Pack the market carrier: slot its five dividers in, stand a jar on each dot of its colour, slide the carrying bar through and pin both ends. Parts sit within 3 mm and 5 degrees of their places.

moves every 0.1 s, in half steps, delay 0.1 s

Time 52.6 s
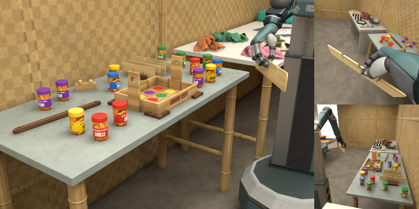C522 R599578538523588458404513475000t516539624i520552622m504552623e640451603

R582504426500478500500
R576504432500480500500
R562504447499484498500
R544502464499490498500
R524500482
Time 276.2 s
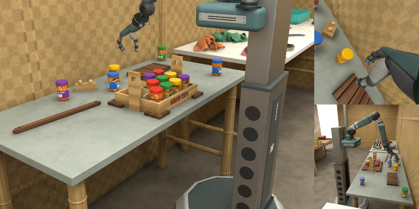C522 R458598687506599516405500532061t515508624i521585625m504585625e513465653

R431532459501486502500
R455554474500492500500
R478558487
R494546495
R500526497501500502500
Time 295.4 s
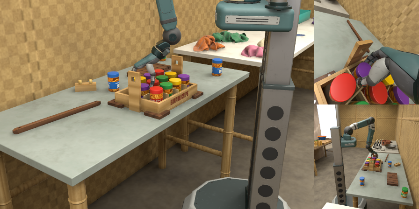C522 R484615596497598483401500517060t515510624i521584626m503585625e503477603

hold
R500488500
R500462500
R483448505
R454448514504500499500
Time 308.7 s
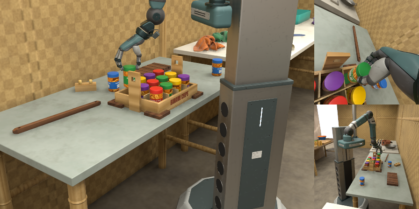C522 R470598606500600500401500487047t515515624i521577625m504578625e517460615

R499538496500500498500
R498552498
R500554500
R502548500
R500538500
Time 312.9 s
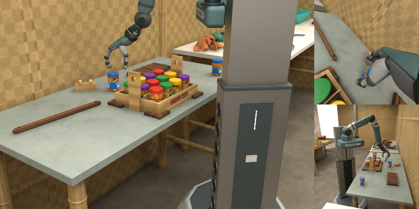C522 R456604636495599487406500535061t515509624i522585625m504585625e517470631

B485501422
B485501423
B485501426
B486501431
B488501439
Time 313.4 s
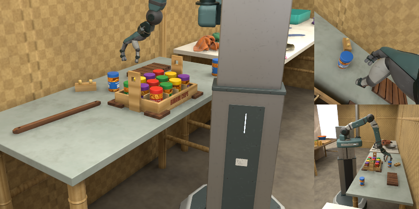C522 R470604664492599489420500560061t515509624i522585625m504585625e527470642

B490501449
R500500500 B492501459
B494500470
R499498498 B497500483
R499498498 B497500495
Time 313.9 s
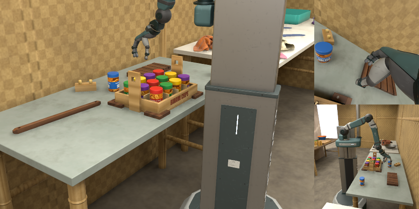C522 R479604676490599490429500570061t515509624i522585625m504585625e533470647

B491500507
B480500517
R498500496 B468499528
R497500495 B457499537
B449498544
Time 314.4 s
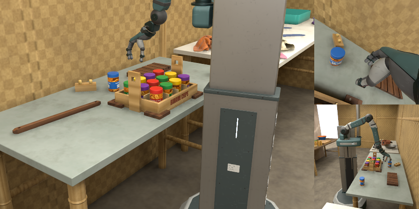C522 R468604657491599489424501565061t515509624i522585625m504585625e524470631

B442498549
R501498497 B437497553
B434497554
B434497554
B435497552
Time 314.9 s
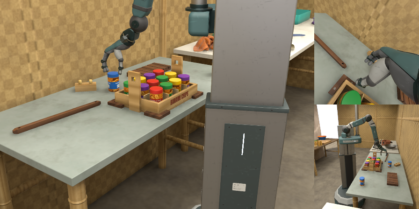C522 R448604600493599488413500549061t515509624i522585625m504585625e508469586

B440497550
B447497544
R500500502 B455498536
B465499526
B476499518
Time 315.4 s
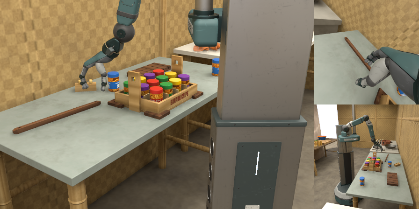C522 R440604553495599487406500535061t515509624i522585625m504585625e501470548

B489499510
R500500504
hold
hold
hold
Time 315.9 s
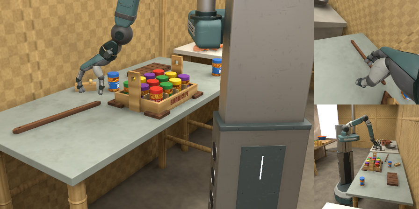C522 R439604548496599487406500534061t515509624i522585625m504585625e501470544

hold
hold
R482502507496506502500t500503500i499497500m500498500 B500500500
R460504510492512504500t500506500i499495500m500495500
R439508515488520505500i500495500
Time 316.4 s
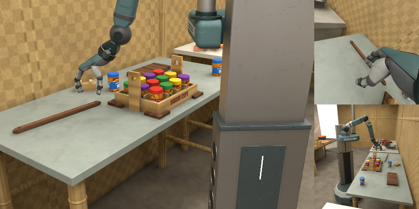C522 R435604549493599484407500538056t515511624i521582625m504583625e500471544

R423510521484524507500t500505500i500495500m500495500
R413512526482526511500t500504500i500495500m500495500
R409512526483526513500t500502500i500498500m500499500
R407512526483524513500t500507499i500495499m500498499
R407514526483524513500t500502500i500498500m500499500
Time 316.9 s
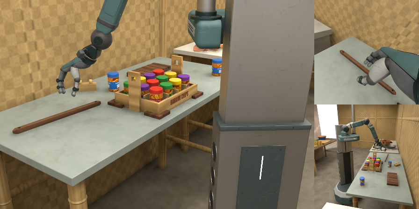C522 R412607554481594472418501557044t515518624i521576625m504577625e495485547

R419526524485520513500t500507499i500495499m500496499
R433542519489516513500t500498501i500502501m500499501
R456554512492510508500
R478560507
R494554504500502504500
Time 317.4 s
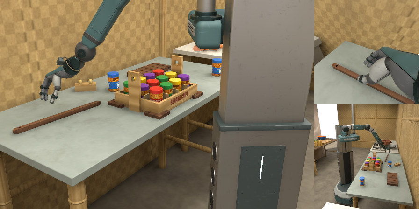C522 R396618558470589466426501567043t515518625i521576626m504576626e493507548

R500542504
R500522502
R500508500500500500500
hold
hold
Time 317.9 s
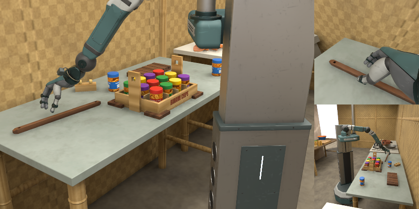C522 R396624558469589466426500567043t515518625i521576626m504576626e493513548

hold
R502512502t500504499i500497499m500498499
R502526500t500511498i500493499m500496499
R502534500t500505499i500497499m500498499
R500534500t501510498i500494499m500497499
R500530500t500496501i500501501m500499501
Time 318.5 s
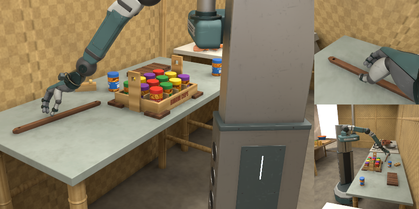C522 R396631558469589466426500567031t515526623i521571625m504572624e494520548

R502524500
R502514502m500500501
Rt500498500
R500500500
hold
Rt501508500i500493499m500493499
Rt501517500i501491501m500490502
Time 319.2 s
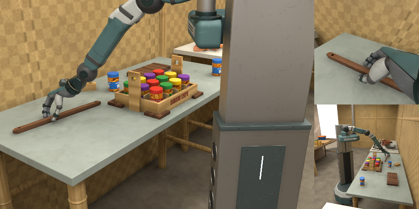C522 R396634558469589466426500567035t515522624i521572626m504572626e494524548

Rt502517500i501491501m500490502
Ri500491500m500488499
Rt501510499i499489499m500486497
Rt501516496m500485496
Rt502524492i499488498
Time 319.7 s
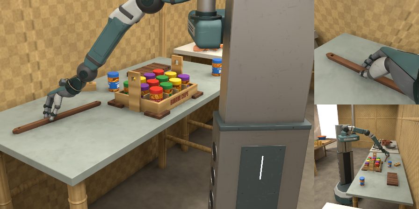C522 R396634558469589466426500567013t516532626i522561627m503561628e494524548

Rt501526491i499486496m501488495
Rt501528490
Rt500530489
hold
hold
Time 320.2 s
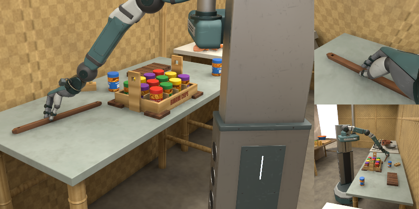C522 R396634558469589466426500567012t516534626i522561628m503561629e494524548

R500486502
R500466500
R502452500
R508444496t496504497
R521438487500498500500t495506496
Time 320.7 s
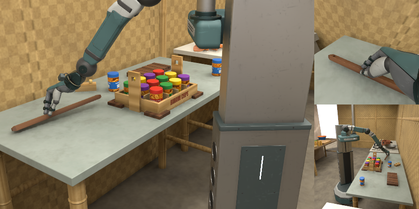C522 R396626558469589466426500567007t517539625i522558627m503563630e493513548

R535436476t495509494
R545440468500496500500t497517492i499493497
R547448466500496498500t500525489i500495498
R537462472500496498500t503530489
R525474479
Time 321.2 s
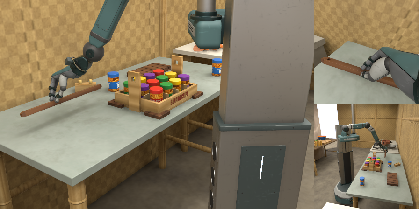C522 R406611552470589465424500565008t512535623i521554626m503562629e494491545

R513486487
hold
hold
hold
hold
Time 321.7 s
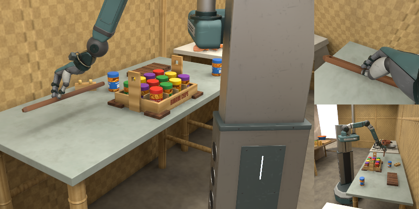C522 R408609549470589465424500565007t514540623i522558627m503565630e494489545

B499500500
B490500500
B475500500
B460500499
B453500499
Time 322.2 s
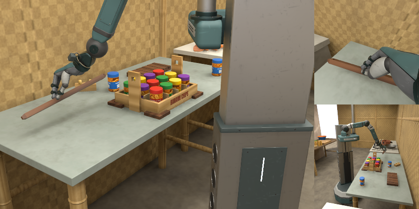C522 R409609543470589464424500565003t515542623i522554626m502566631e494489535

B455500499
B466500499
B483500499
hold
hold
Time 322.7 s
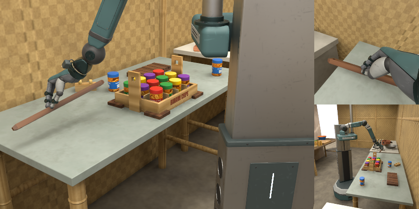C522 R409609525470589465424500565003t515542623i522554626m502566631e495489521

hold
hold
hold
hold
hold
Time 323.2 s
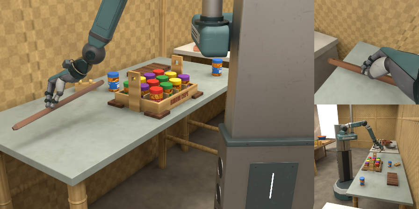C522 R409609526470589465424500565003t515542623i522554626m502566631e495489521

hold
hold
B507500500
B522500500
B537500500
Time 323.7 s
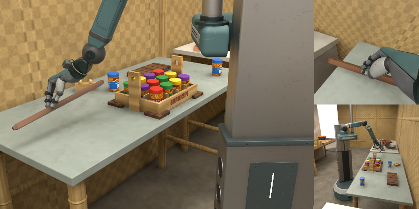C522 R409609527470589465424500565003t515542623i522554626m502566631e495489525

B543500501
B540500501
B527500501
hold
hold
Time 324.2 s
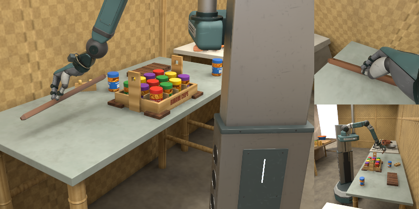C522 R409609547470589464424500565003t515542623i522554626m502566631e494489541

hold
hold
hold
hold
hold
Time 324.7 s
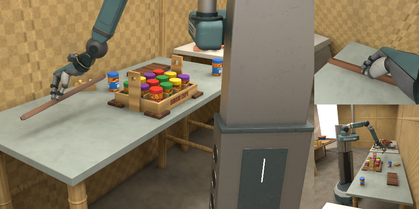C522 R409609546470589465424500565003t515542623i522554626m502566631e494489541

hold
hold
R518494493500500504500
R539488484500498506500
R561484475500498510500
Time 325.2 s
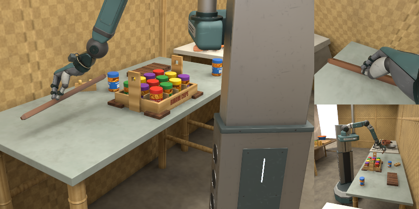C522 R410608545469588465424499565003t515542623i522554626m502566631e494488540

R573480471501498512500
R583478466501496514500
R584478464501496514500
R583480466501496512500
R573482469499496512500
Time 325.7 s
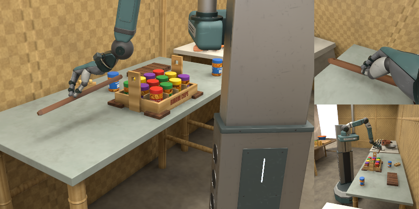C522 R431602537459584465423489563003t515542623i522554626m502566631e497477537

R555486476498498510500
R537490482498498506500
R520496489
hold
hold
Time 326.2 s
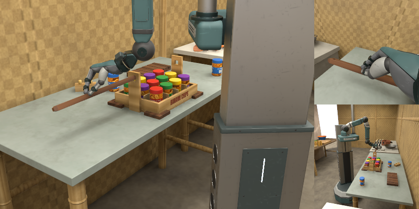C522 R442600532455581463423485562003t515542623i522554626m502566631e498475535

hold
hold
R492516490502496504500
R481534481506492508500
R479548479506492510500
R481556481506492510500
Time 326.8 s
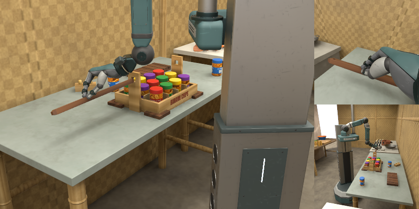C522 R439604529453581464421480558003t515542623i522554626m502566631e495484533

R487562487507494512500
R492566490507494512500
R496570494507496512500
R498570498507496514500
R500562500505498512500
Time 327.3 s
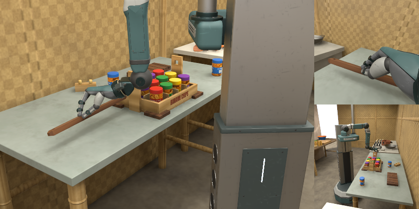C522 R436622526447577466421469552003t515542623i522554626m502566631e491506532

R500554500502498508500
R500538500502500506500
R502522500
R502510502
hold
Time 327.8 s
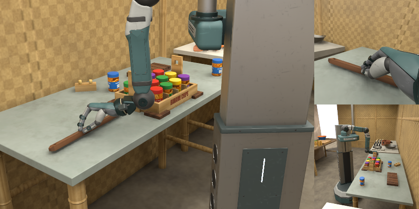C522 R435633526443575467422463551003t515542623i522554626m502566631e492518532

hold
R500498500
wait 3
Rt500510496i499497499m501491497
Rt499500500i500501500m500499500
Rt500498500i500502500m500502500
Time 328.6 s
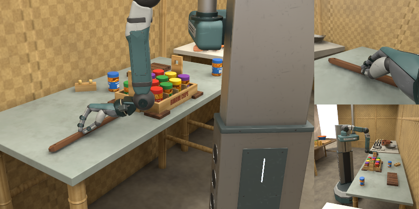C522 R435633526443575467422463551004t516542623i522555626m502567631e492518532

Rt500496500i500504500m500504499
Rt500489500i500512500m501510498
Rt500477501i500520499m502515496
Rt500481501i499517499m502508496
Rm501501497
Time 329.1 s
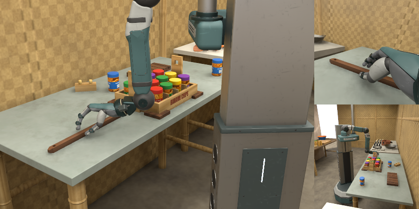C522 R435633526443575467422463551040t515522624i522573625m503580627e492518532

R500500500500500500500i499503500m501497498
Rm500497499
hold
Rm500499500
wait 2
R500490500
R500470500
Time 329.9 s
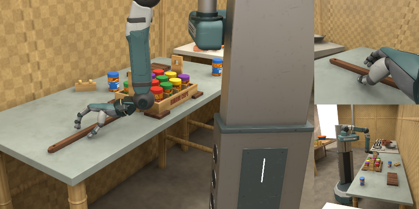C522 R435633526443575467422463551043t515518624i521576625m504576625e492517532

R498448502502500498500
R496430506504500494500
R493422512506500490500
R489422519507500484500
R489436521509498482500
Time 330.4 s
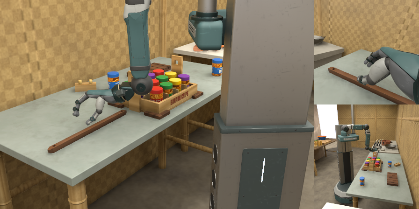C522 R434617528447579469420466550043t515518624i521576625m504576625e492496533

R491456516507498486500
R492476510504500490500
R496490504
hold
hold
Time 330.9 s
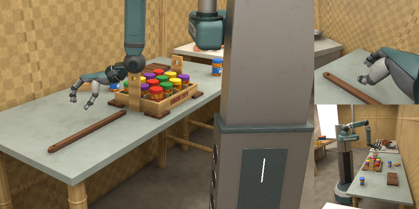C522 R433609531455585472417472548043t515518624i521576625m504576625e494486534

B499500500
B492500495
B478500487
B463501478
R500498496 B452501471
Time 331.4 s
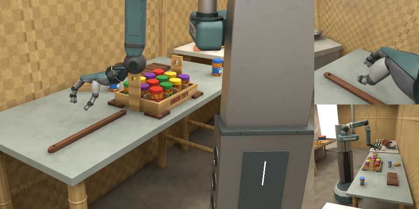C522 R434609528454585473419472551043t515518624i521576625m504576625e495486529

B445502467
B442502465
B444502467
B452501473
B464501479
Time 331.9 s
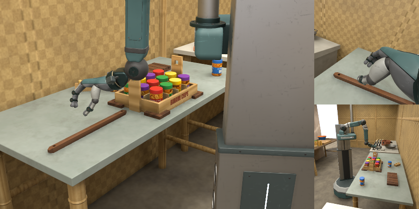C522 R436609516451585479425472560043t515518624i521576625m504576625e497486510

B478500487
R501500504
hold
hold
hold
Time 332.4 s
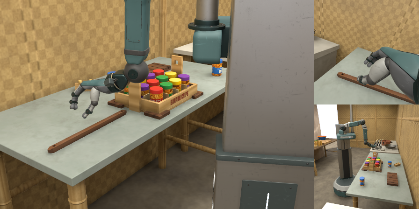C522 R436609514451585480427472562043t515518624i521576625m504576625e497486506

hold
hold
hold
R498504509502500491500
R494508518504498483500
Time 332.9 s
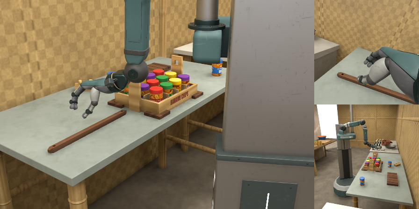C522 R436609514453586481426473562043t515518624i521576625m504576625e497486506

R490514527505496476500
R489518533506494470500
R488518538507492466500
R488518538507490466500
R489530533506490470500
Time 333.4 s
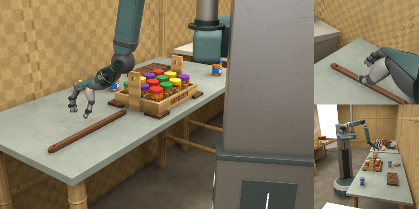C522 R434614523479596484418491556043t515518624i521576625m504576625e499484510

R492542526505490476500
R495546515503494487500
R499542506501498496500
R502526502
R502508502
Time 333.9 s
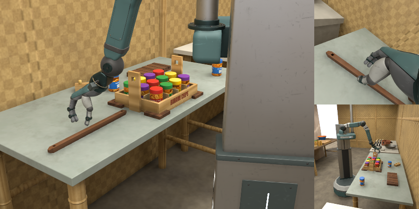C522 R433625526491598485415500552043t515518624i521576625m504576625e497492511

hold
hold
hold
R500512502498504500500t500503500i500498500m500499500
R501526504497506503500t501514498i500491499m500495499
R503534503497506503500t500505500i500497500m500498500
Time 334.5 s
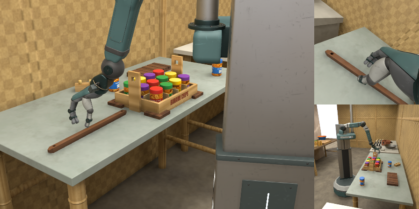C522 R433627527490598484416500554037t516522624i521573625m504575625e497495512

R500534502t501515497i500489498m500494499
R502532500t499495501i500501501m500499501
R502526500
R502514500i500505501
R500504500
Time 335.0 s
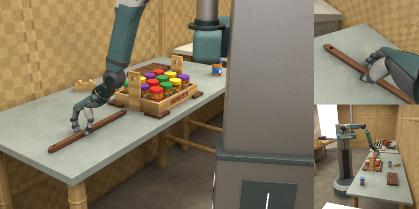C522 R433635527489598483417500555034t515523624i521571626m504572626e496502512

hold
hold
Rt502515501i501491501m500489501
Rt502517500m500490502
Rt502517499i500491500m500489500
Ri499489499m500490498
